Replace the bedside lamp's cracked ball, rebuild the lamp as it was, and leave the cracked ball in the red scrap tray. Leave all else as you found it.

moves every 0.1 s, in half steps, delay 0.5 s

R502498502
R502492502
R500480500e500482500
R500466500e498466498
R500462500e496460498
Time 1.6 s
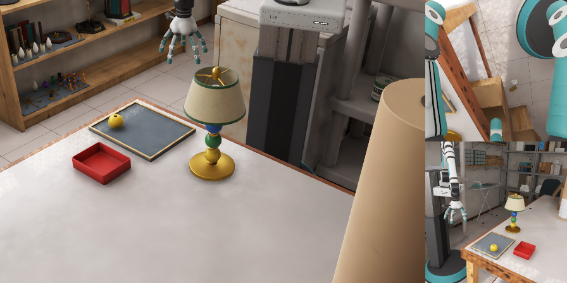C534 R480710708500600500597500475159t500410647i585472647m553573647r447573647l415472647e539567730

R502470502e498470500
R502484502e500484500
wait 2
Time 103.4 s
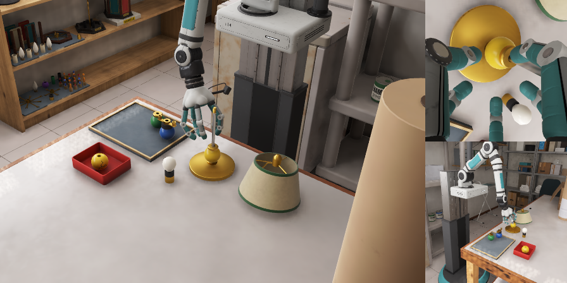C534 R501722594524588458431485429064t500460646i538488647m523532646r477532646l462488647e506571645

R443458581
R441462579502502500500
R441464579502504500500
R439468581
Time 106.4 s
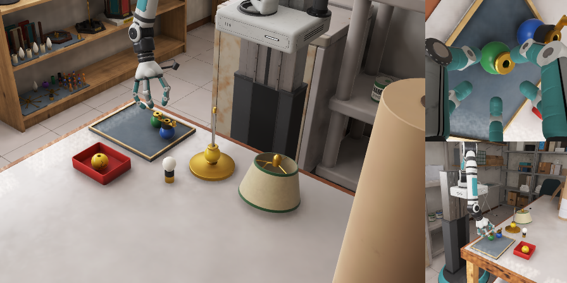C534 R458731644520588456425485436064t500460646i538488647m523532646r477532646l462488647e478580679

R510538483
R509526487
R505514493
R504506498
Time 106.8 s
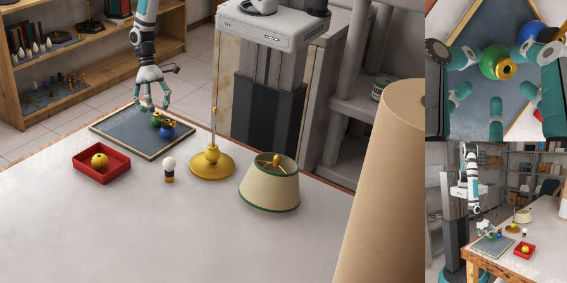C534 R459736641520587456425485436064t500460646i538488647m523532646r477532646l462488647e475584676

hold
hold
Ri498501500m499499500r501499500l501500500
Rt500504500i495502500m497497500r503496500l504501500
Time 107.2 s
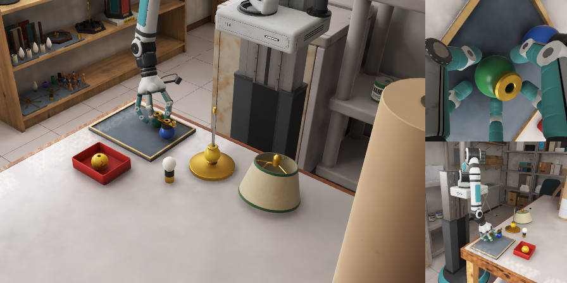C534 R460743638520587456425485436064t500460646i538488647m523532646r477532646l462488647e473589673

hold
Rt500504500i495502500m498497500r503496500l504501500
Rt500504500i496501499m498496500r503496500l504501500
Ri497501499m498496500l504501500
Rt500501500i497501499m499499499r501498499l502500499
Rt500506497i488504495m494491495r507490495l511503495
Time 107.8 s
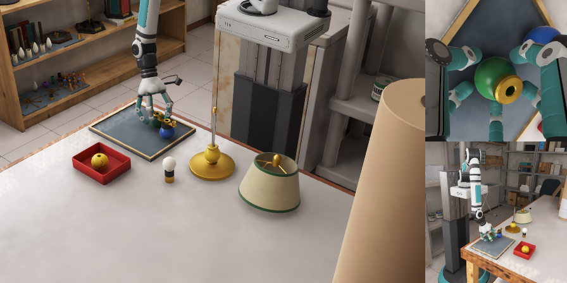C534 R461743638520588456425485436059t500462646i535489647m522530646r478530646l464489646e473589673

Rt500514494i477507489m487482490r514481489l521507490
Rt500519491i471509485m484478487r518477485l527509486
Rr517478486
R500494502m485480488
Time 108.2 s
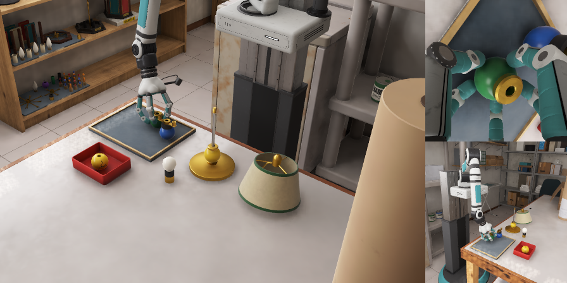C534 R460743638520588456425485436051t500466646i532490646m520527646r480527647l468490647e473589673

R500488502
R502482500
R502480500l525509487
R502486502
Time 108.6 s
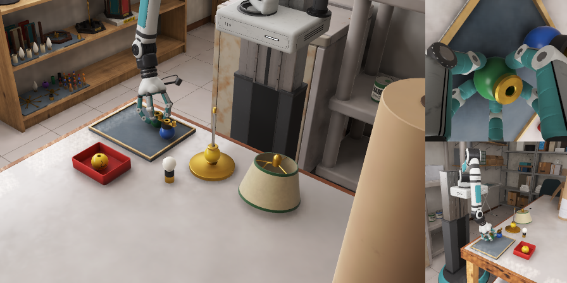C534 R460743638520588456425485436047t500468645i530490646m518525645r481525645l470490645e473589673

hold
hold
hold
R504482500
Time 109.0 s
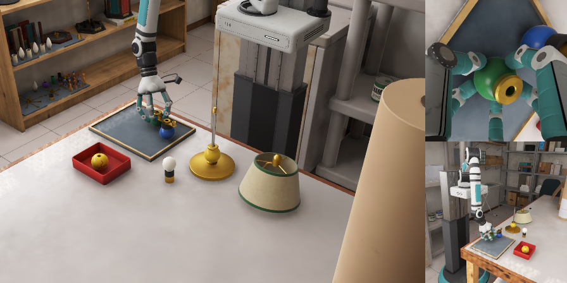C534 R460740638520588456425485436047t500468645i529490646m518525645r481525645l470490645e474587673

R506462499
R514444498500498500500
R525432493
R541424485500496500500
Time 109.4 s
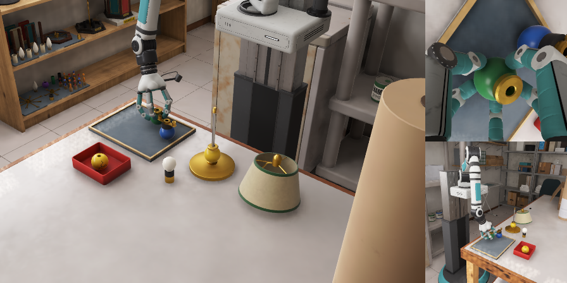C534 R460739638520588456425485436047t500468645i529490646m518525645r481525645l470490645e474586673

R554422478
R561424471500498500500
R566430464500496498500
R568436458
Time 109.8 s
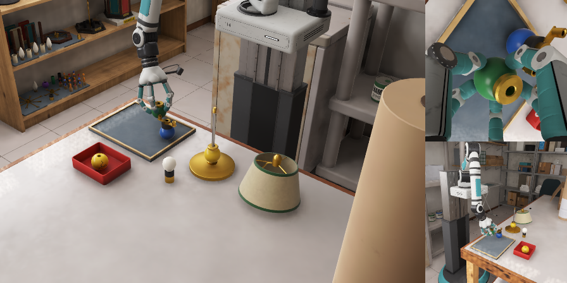C534 R463728637520588456425485435047t500468645i529490646m518525645r481525645l470490645e481577674

R567440454498496500500
R565444448498496500500
R564448442
R561450437500496498500
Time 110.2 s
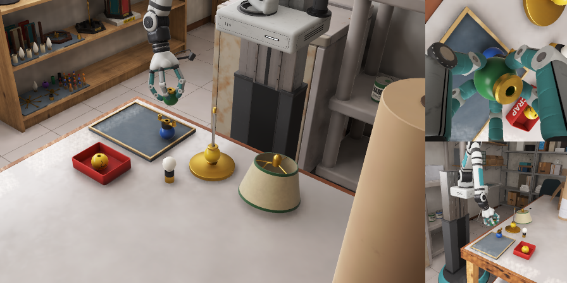C534 R476712630522588457427485433047t500468645i529490646m518525645r481525645l470490645e497562673

R557452431
R550456426498496498500
R546458422
R539460421500496500500
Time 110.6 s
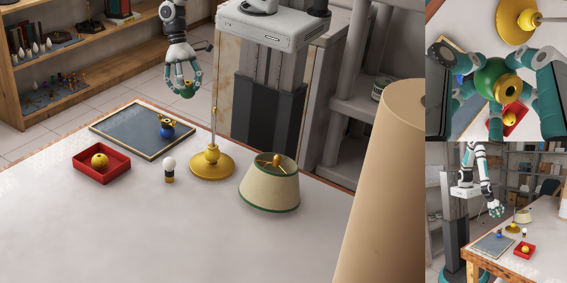C534 R491700618522588457428485432047t500468645i529490646m518525645r481525645l470490645e514554671

R533466422
R526474429498498498500i472508484m486480489r517479486
R517482440498498498500
R507492459
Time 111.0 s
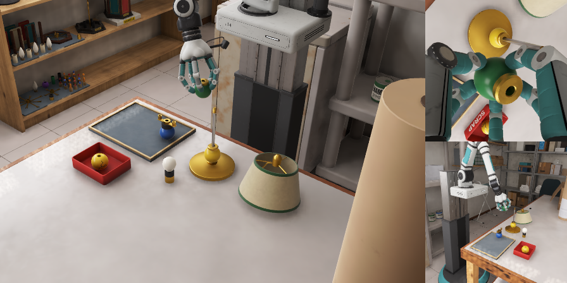C534 R502690602524588458430485430047t500468645i529490646m518525645r481525645l470490645e525550670

R503500475
hold
R500498500
hold
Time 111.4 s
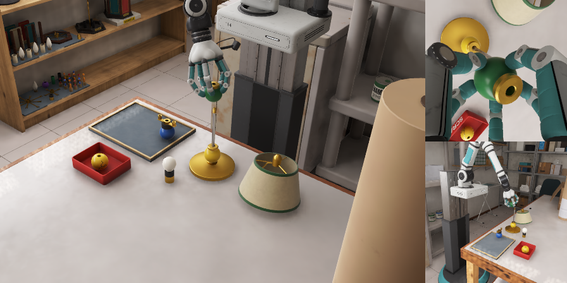C534 R509685585524588459432485428047t500468645i529490646m518525645r482525645l470490645e528551665

R500498504
R500500504
R498506504
R497514506
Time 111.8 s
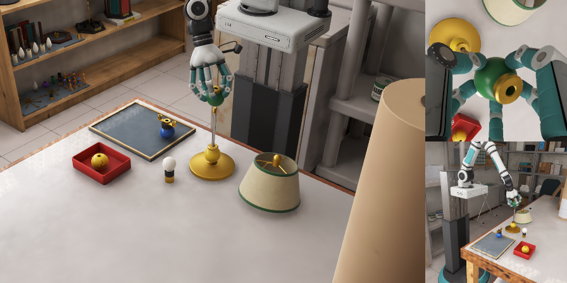C534 R509685582525588459432485428047t500468645i529490646m518525645r482525645l470490645e528552663

R497518506
R498518504
R500524504
R500534504
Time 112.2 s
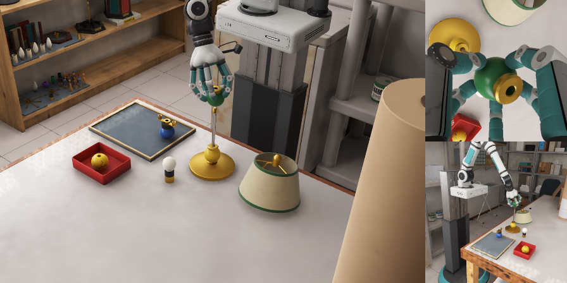C534 R509686582525588458432485428047t500468645i529490646m518525645r482525645l470490645e527552663

R500540504
R498544502
R498550502
R500556504
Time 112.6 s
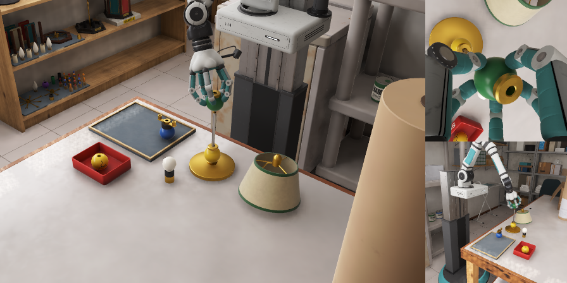C534 R509691582525588458432485428047t500468645i529490646m518525645r482525645l470490645e525554659

R500564504
R500570502
R498568502
R498558502
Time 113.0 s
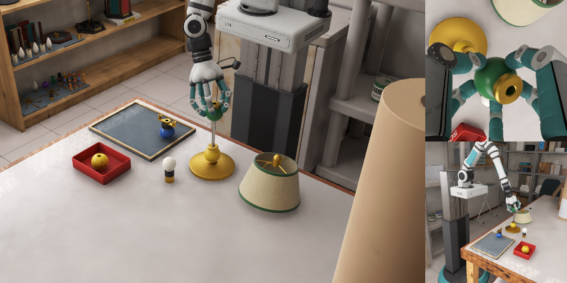C534 R509702582525588459432485428047t500468645i529490646m518525645r482525645l470490645e521559652

R498542504
R500528504t500514494i478507489m489485492r513484491l519507491
R500512502t500505498i492502497m496495498r505494497l507502498
Rt500499500i500499500m500499500r500499500l500500501
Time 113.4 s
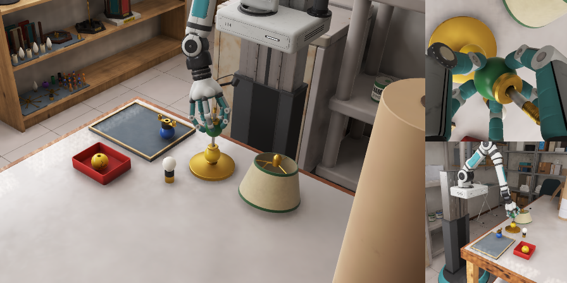C534 R509717582525588459432486428047t500468645i529490646m518524645r482525645l470490645e515568642

Rm500501500r499500500l499500500
Rt500499500i500500499r500501500
Ri500500499m500501500r500501500l500500499
Rt500498500i502500500m501502500r499502500l498499500
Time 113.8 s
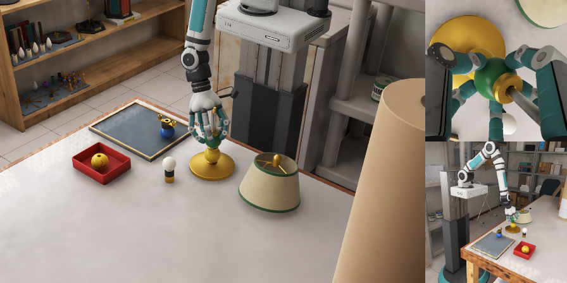C534 R509724582525587458432485428047t500468645i530490646m519525645r482525646l470490645e512573638

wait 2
Rt500499500i503499500m502502500r498502500l498500500
Rt500498500m502503500r498503500l497500500
Rt500498501i503499501m502503501l497499501
hold
Rt500499501
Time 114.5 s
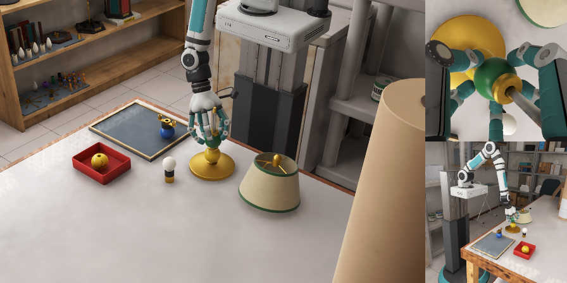C534 R509724582525588458432485428056t500464646i534488646m521529646r479529646l466489646e512573638

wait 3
R498498504
hold
R498498504
hold
hold
R493480513
R489458523t500498500i502500500m501502500r499502501l498500500
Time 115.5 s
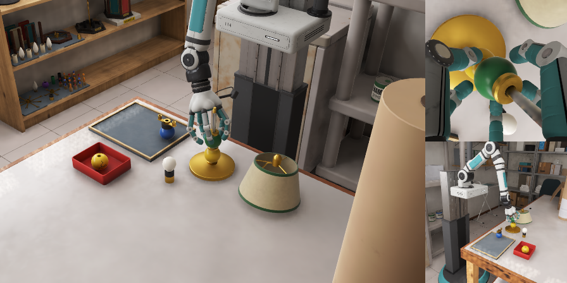C534 R509724582525588458432485428061t500461647i537488647m523531647r478531646l463488647e512573638

R482442532502498502500t500495500i505499500m503504500r497505501l495499500
R476442539506498503500t500492500i508498500m505507500r495507500l492498500
R459460549513498509500t500491500i509497500m505508500r494508500l491497500
R440482559519496512500
R431502566524496513500m502503500
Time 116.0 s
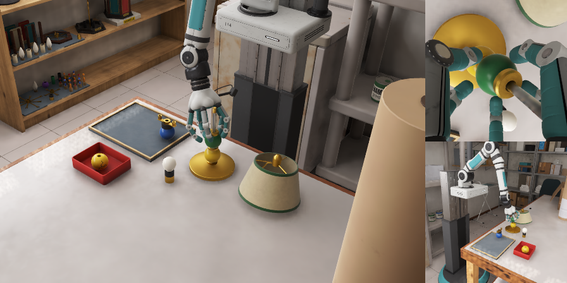C534 R507720584525588458432485428062t500461647i537488647m523531647r477531646l463488647e513570642

R425518569524496515500
R425530567524496517500
R427536567526496517500
R429540562526496517500
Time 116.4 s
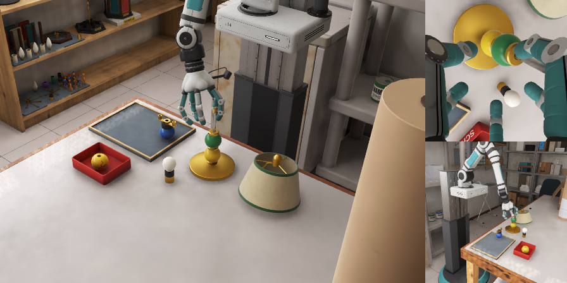C534 R498711595520592467434488426081t500451647i546485647m528539647r472539647l454485647e514562652

R436544558524496515500
R452542542519496512500
R471534525513498511500
R487518512
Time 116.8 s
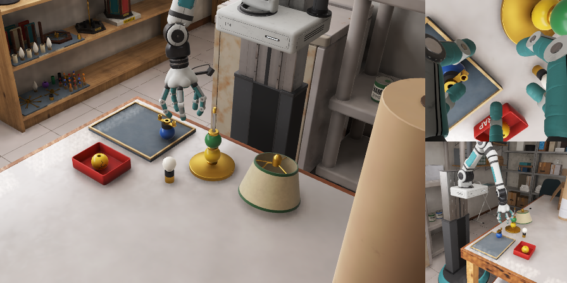C534 R482717609510598485438494422084t500450647i547485647m529540647r471540647l453485647e508565653

R499506506502500502500
hold
hold
R502518502
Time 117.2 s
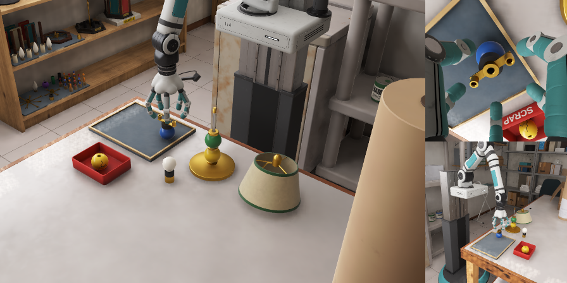C534 R471726619501600499440500420084t500450647i547485647m529540647r471540647l453485647e502571650

R502538504t500502500i498501500m499498500r501498500l502500500
R500554504t500505500i495502500m497496500r503496500l505501500
R500560502t500505500m497496500r503496500
R502552502t500505500i495502500m497496500r503496500l505502500
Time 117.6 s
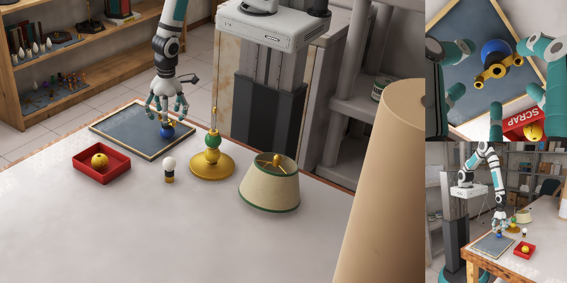C534 R470726619500600500440500420084t500450647i547485647m529540647r471540647l453485647e501571650

R500536502t500505500i495502500m497496500r503496500l505502500
R500520504t500501500i498500500m499499500r501499500l501501500
R500508504t500506499i491503498m495493498r505493498l508503498
R500502502t500502500i498500500m499499500r501499500l502500500
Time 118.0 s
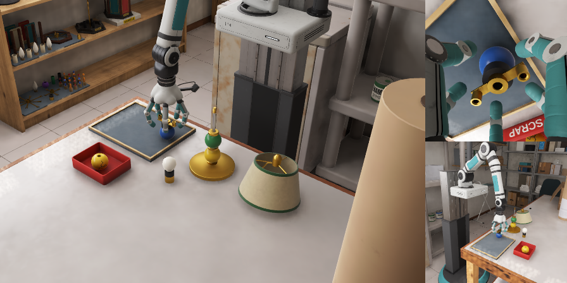C534 R471738619500600500440500420076t500454647i544486647m527537647r473538647l456485647e496580645

Rt500505499i494502499m497495499r504495499l506502499
Rt500499501i502499501m501501501r499501501l499500501
Rt500501500i499500500m500500501r500500501l500500501
Rt500504500i497501500m498498500r502498500l503501500
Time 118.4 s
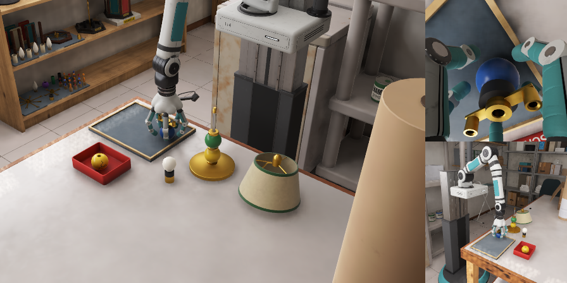C534 R471743620500600500440500420067t500459647i539487647m524533646r476534646l461487646e494584643

Rt500505500i496502500m497496500r503496500l505501500
Rt500505500i496502500m497496500r503496500l505502500
Rt500504500i496501500m497496500r503496500l504501500
Rt500502499i497501499m498497499r502497499l503501499
Rt500509496i487504494m492489494r508489494l513504494
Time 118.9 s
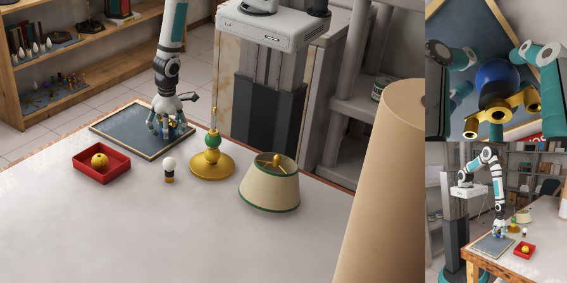C534 R471743620500600500440500420060t500463647i535488646m522531647r478531647l464488647e494584643

Rt500516493i478507489m487481489r513481489l522507489
Rt500518492i476508488m485479488r515479488l524508488
R500492502
R500486502m486481489r514481489
R500482502
